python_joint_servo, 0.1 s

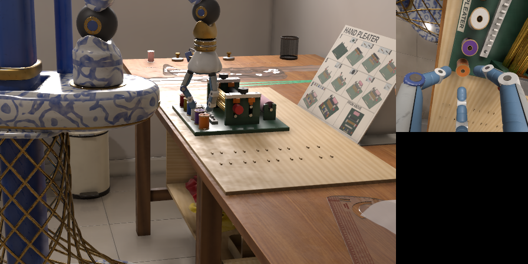R joints 5 15 -11 137 7 28 -20, 357 -77 892, 0 1 -100, 100 -3 0, 43, tips 0 -30 147, 27 15 147, -24 13 147. Torso joints 536. Base. Camera 312 -1819 1338, 2 96 -29, 100 -1 2
arm.servo_j([0.095, 0.265, -0.184, 2.392, 0.128, 0.494, -0.358])
arm.gripper.move(0.043)
arm.move_thumb(0.000, -0.030, 0.147)
arm.move_index(0.027, 0.015, 0.147)
arm.move_middle(-0.024, 0.013, 0.147)
torso.move(0.536)
base.move(0.000, 0.000, 0.000)

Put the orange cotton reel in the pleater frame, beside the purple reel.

arm.servo_j([0.072, 0.123, -0.214, 2.373, 0.062, 0.654, -0.305])
arm.gripper.move(0.057)
arm.move_thumb(0.000, -0.036, 0.147)
arm.move_index(0.032, 0.018, 0.147)
arm.move_middle(-0.032, 0.019, 0.147)
